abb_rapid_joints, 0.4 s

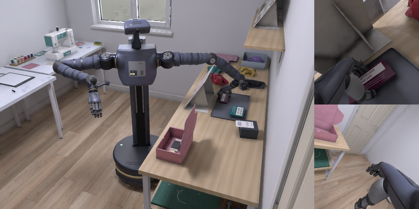R joints 76 82 -86 140 41 -53 59, 449 -246 189, 20 5 -98, 94 26 21, 90, tips 15 -6 125, 21 100 125, 4 99 125, -13 99 122, -28 100 105. L joints 58 94 -148 41 164 -85 159, -21 720 22, 0 0 -100, 41 91 0, 53, tips 15 -11 124, 21 -79 125, 4 -79 125, -13 -79 122, -27 -76 109. Torso joints 661. Base. Camera 1925 80 1085, -87 3 -50, 4 100 -1
T_ROB_R: MoveAbsJ [75.9,81.8,-85.7,139.7,40.8,-52.8,58.6], vmax, fine, tool0;
T_ROB_R: g_MoveTo 90.3;
T_ROB_R: Set_thumb [14.8,-5.9,124.6];
T_ROB_R: Set_index [21.2,99.5,125.3];
T_ROB_R: Set_middle [3.6,99.2,125.2];
T_ROB_R: Set_ring [-12.5,99.4,121.7];
T_ROB_R: Set_little [-27.7,99.6,104.8];
T_ROB_L: MoveAbsJ [58.0,94.2,-147.7,40.8,163.5,-85.5,158.9], vmax, fine, tool0;
T_ROB_L: g_MoveTo 53.0;
T_ROB_L: Set_thumb [15.5,-11.2,124.4];
T_ROB_L: Set_index [21.2,-79.2,125.5];
T_ROB_L: Set_middle [4.0,-79.2,125.2];
T_ROB_L: Set_ring [-12.8,-78.9,121.9];
T_ROB_L: Set_little [-27.3,-75.5,109.2];
Set_torso [661.3];
Set_base [0.0,0.0,0.0];

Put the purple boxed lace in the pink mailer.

T_ROB_R: MoveAbsJ [75.9,81.9,-85.7,139.7,40.8,-52.8,58.6], vmax, fine, tool0;
T_ROB_R: g_MoveTo 90.2;
T_ROB_R: Set_thumb [14.9,-5.8,124.7];
T_ROB_R: Set_middle [3.7,99.3,125.2];
T_ROB_R: Set_ring [-12.5,99.6,121.7];
T_ROB_R: Set_little [-28.3,99.7,104.6];
T_ROB_L: MoveAbsJ [58.0,95.8,-144.1,41.7,159.8,-85.9,160.3], vmax, fine, tool0;
T_ROB_L: g_MoveTo 38.0;
T_ROB_L: Set_thumb [14.7,-23.4,123.4];
T_ROB_L: Set_index [21.2,-72.6,125.0];
T_ROB_L: Set_middle [4.1,-74.6,124.2];
T_ROB_L: Set_ring [-12.6,-77.8,121.7];
T_ROB_L: Set_little [-27.3,-75.3,109.2];
